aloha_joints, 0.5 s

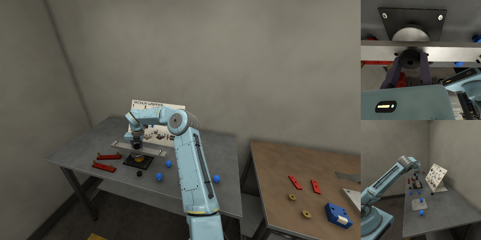R joints 33 53 51 74 -66 85 -145, 667 -84 114, -1 0 -100, -65 -76 1, 40. Torso joints 501. Base. Camera 11 129 664, 68 -54 -50, -62 -79 0
[0.579, 0.933, 0.886, 1.293, -1.144, 1.482, -2.537, 0.55, 0.501, 0.000, 0.000, 0.000]

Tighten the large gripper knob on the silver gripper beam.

[0.470, 0.843, 0.660, 1.331, -0.908, 1.365, -1.792, 0.01, 0.501, 0.000, 0.000, 0.000]
